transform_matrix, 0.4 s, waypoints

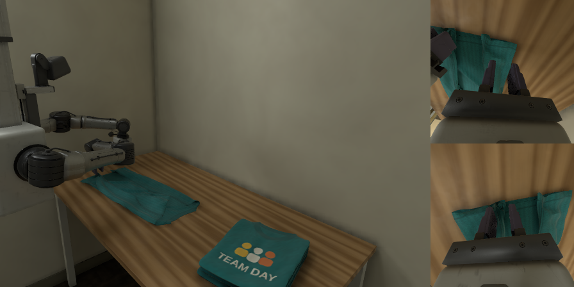R 489 235 48, 23 32 -92, 97 -5 23, 26. L 636 214 112, -9 10 -99, 99 -8 -10, 26. Base. Camera -346 -1194 690, 77 57 -29, 60 -80 3
right matrix: -0.030 0.972 0.235 0.489 0.946 -0.048 0.322 0.235 0.324 0.232 -0.917 0.048; gripper: 0.026
left matrix: 0.094 0.991 -0.095 0.636 0.992 -0.085 0.099 0.214 0.090 -0.103 -0.991 0.112; gripper: 0.026
base: 0.000 0.000 0.000

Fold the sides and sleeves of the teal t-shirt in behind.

right matrix: 0.199 0.965 0.173 0.466 0.959 -0.228 0.170 0.114 0.203 0.132 -0.970 0.118
left matrix: 0.094 0.991 -0.094 0.636 0.991 -0.085 0.099 0.214 0.090 -0.103 -0.991 0.112
